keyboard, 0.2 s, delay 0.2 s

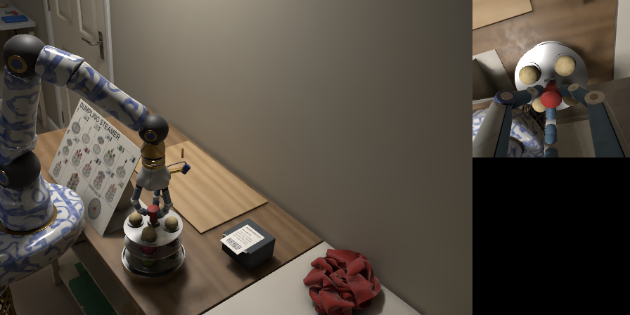R -153 803 973, 0 100 0, -7 0 -100, 30, tips 0 -22 146, 19 11 146, -21 12 146. Base. Camera 1861, 5 53 84, 100 -9 0

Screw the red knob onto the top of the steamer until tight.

> s1 e22 x15
